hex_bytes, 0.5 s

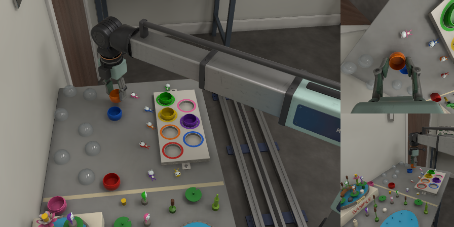R -177 806 880, 0 100 0, 83 0 -56, 43. Base. Camera 861, 0 72 70, 100 0 0

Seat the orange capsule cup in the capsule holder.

7A1DAB7868008008009DC800800800
